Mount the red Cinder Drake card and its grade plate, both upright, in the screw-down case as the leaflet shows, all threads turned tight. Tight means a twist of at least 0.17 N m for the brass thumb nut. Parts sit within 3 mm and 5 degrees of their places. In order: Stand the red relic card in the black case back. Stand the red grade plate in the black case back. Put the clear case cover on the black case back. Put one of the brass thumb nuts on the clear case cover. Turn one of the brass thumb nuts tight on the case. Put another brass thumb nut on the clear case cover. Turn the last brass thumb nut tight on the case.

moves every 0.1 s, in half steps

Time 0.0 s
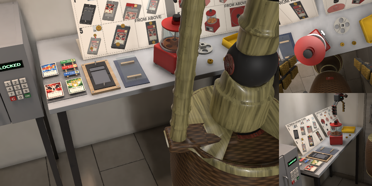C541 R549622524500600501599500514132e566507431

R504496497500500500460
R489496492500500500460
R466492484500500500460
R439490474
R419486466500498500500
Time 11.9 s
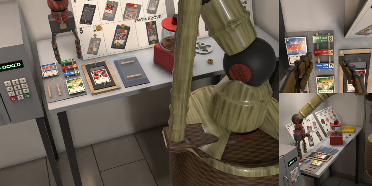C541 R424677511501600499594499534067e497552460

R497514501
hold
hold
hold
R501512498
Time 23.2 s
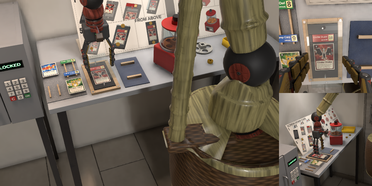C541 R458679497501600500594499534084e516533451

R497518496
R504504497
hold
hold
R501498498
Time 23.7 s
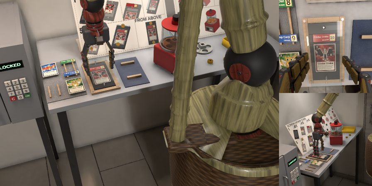C541 R458680497500600500594500534084e515535452

R500500500
R501504498
R501506498
R503506499
R503504499
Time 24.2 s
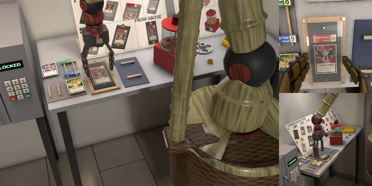C541 R458683497500600500594500534084e514536452

R503506499
R501506498
R501506498
R504506497
R504506497
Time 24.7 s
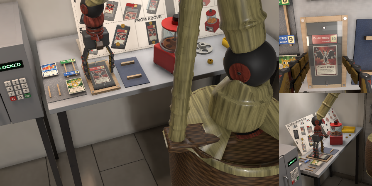C541 R458686497500600500594500534084e513538453

R504504497
R503504499
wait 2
R502500496
hold
R503496499
R503496499
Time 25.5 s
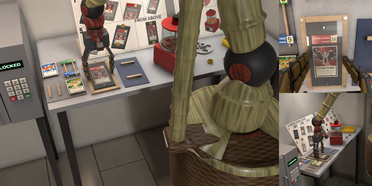C541 R458687497500600500594500534084e512538454

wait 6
R503496499500500500511
hold
R502500496
hold
hold
hold
hold
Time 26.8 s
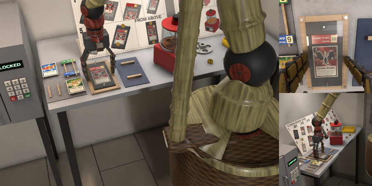C541 R458687497500600500594500534096e512539454

hold
hold
hold
R505474498
R514448496500498500460
R538428489502494501460
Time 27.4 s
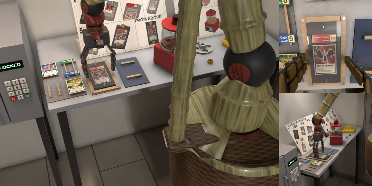C541 R459682497500600500594500535096e515535452

R565426480500492500460
R583434476500486500500
R593446475498482499500
R600456474499482497460
R602460475499482497460
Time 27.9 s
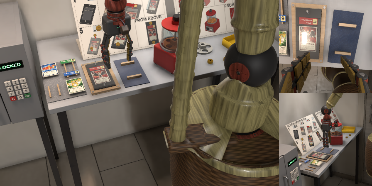C541 R480666491499600501589501546073e534521442

R605466474499482497464
R606468475499484497500
R609472479499484497500
R608476481499484497500
R609480483499484497500
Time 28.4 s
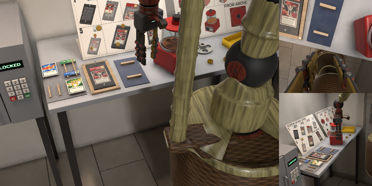C541 R508659485499600500580501560038e553512430

R610484489499484497500
R611490500499482497500
R611498514501482498500
R606506532501482498500
R600514547499482497500
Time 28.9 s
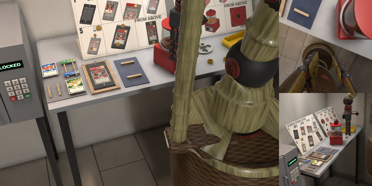C541 R537658486498600500570501572037e565510423

R592520561500482496500
R586526569502482496500
R578528574502482496500
R574532578502482496500
R571534579502480496500
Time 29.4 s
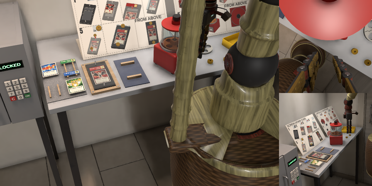C541 R559665505499600499557501582037e567515440

R568538577501478498500
R563544572503484499500
R556548564504492497500
R538544543
R520536522
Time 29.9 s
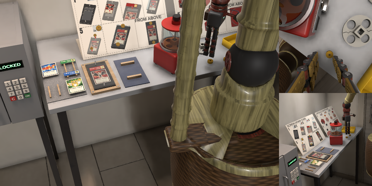C541 R574677522499600499547501588037e572524460

R510520507
hold
R501498498
hold
hold
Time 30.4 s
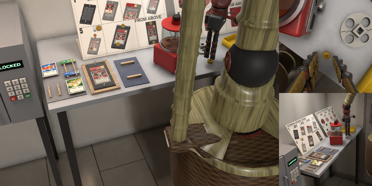C541 R575680524500600500547500588037e573525462

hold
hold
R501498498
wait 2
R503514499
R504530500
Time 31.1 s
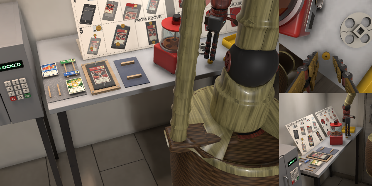C541 R575682524500600500547500588037e573526463

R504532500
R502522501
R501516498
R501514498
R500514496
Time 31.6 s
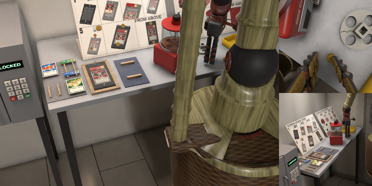C541 R576687525501600501547498588037e573530468

hold
hold
R498498492
R498484492
R503474499
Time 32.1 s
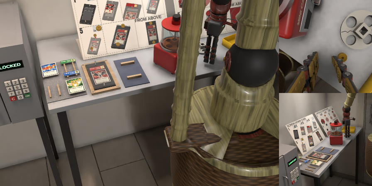C541 R575685525500600501547499588037e573529467

R508470511
R511480517
R510490519
hold
R503494504
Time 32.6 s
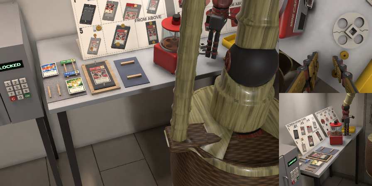C541 R577682529500600500547500588037e574528467

hold
hold
hold
hold
R507500513499498502500
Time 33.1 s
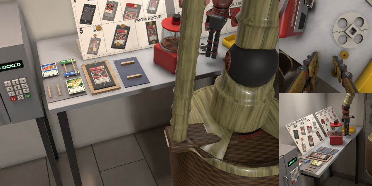C541 R578682529500600500547500588037e574528467

R512502524
R516504529500498500500
R518504530
R516502529500496500500
R514502528
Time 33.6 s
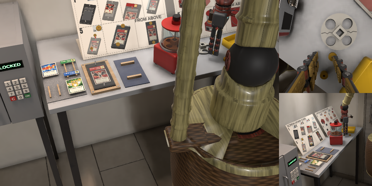C541 R582683537499600499544501590037e576532472

R514504525503498499500
R512508520
R506510510
R502514501500500500500
R501516498
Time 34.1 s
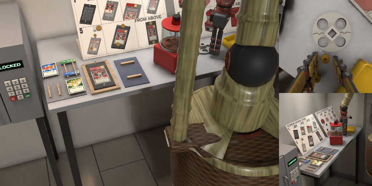C541 R584687541500600500544500590037e577535476

R501514498
R499508497
hold
hold
R501496498
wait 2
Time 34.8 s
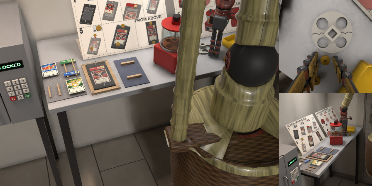C541 R584689541500600500544500590037e577536477

R501498498500500500482
hold
hold
hold
hold
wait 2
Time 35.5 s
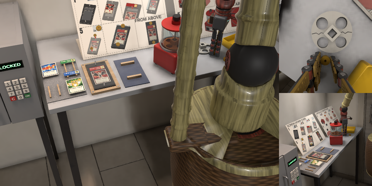C541 R584689541500600500544500590023e577536478

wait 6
R499496497
hold
hold
R499496497
hold
hold
R500472496
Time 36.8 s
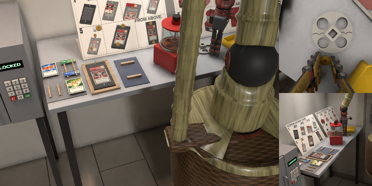C541 R584689541500600500544500590023e577536477

R494446490
R481426472
R467422448500498500500
R454428430500490500500
R444442418497484501500
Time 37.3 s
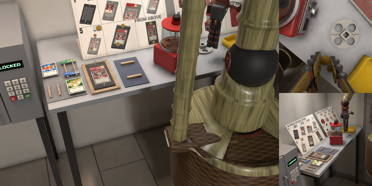C541 R576671529500600501540499592023e573524461

R440458413497480501500
R440468413499480502500
R437474410499482502500
R434474411497484501500
R428476414497482501500
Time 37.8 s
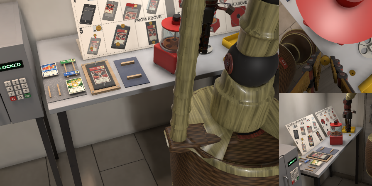C541 R558663506501600501524499597023e567515440

R423478420499482502500
R414480431498484504500
R408480444496486503500
R399484464496490503500
R393488484498492504500
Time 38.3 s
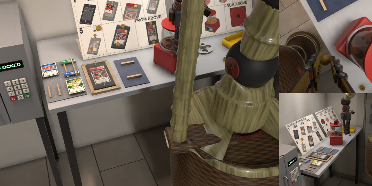C541 R533659492501600501512499599023e562511428

R388494497498494504500
R388498501498494504500
R389502500499492502500
R391506492501488503500
R390510484500482504500
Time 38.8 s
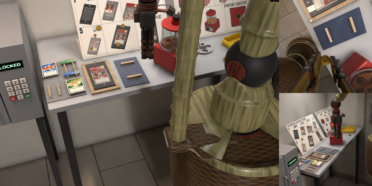C541 R503660491501600501503499600023e550514434

R391512478500478504500
R393516472501478503500
R394520468501476503500
R397526468498472504500
R402530468498470504500
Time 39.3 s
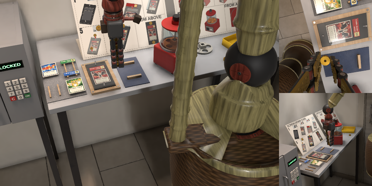C541 R475666484501600501480499598023e534520438

R411540471501478503500
R427548475501488503500
R455548483
R478540490
R495522497
